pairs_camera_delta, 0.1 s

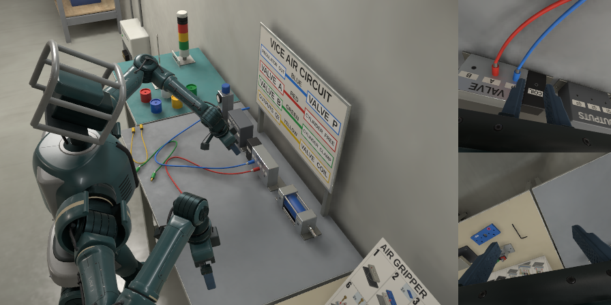R -56 273 1151, 12 73 67, -22 -64 74, 110. L 21 -14 1793, 40 53 75, -48 -58 66, 30. Base. Camera 1269, 1 -76 -65

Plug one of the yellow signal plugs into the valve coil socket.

R: position x=+0 y=+0 z=+0 rotation rx=+0.0 ry=+0.0 rz=+0.0 | L: position x=-53 y=-24 z=+23 rotation rx=-0.1 ry=-7.7 rz=-6.0 | base forward=+0 left=+0 turn_left=+0.0
